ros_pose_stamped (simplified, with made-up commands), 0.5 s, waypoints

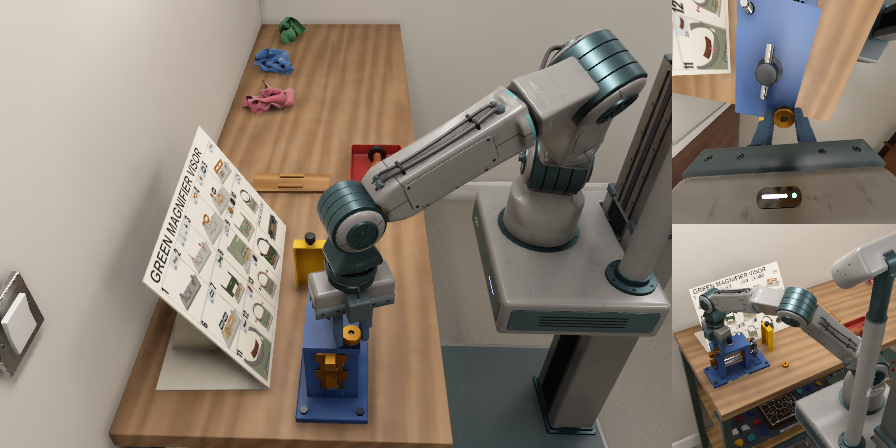R 443 385 1026, 0 0 -100, -95 -30 0, 28. Base. Camera 431 913 1684, 4 -76 -65, -100 -4 -2
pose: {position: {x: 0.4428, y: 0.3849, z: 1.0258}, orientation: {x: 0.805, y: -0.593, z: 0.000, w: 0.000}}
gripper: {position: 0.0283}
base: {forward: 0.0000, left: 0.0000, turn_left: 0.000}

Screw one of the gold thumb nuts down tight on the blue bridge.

pose: {position: {x: 0.4425, y: 0.3865, z: 1.0256}, orientation: {x: 0.558, y: -0.830, z: -0.001, w: 0.000}}
gripper: {position: 0.0433}
base: {forward: -0.0002, left: 0.0000, turn_left: 0.000}
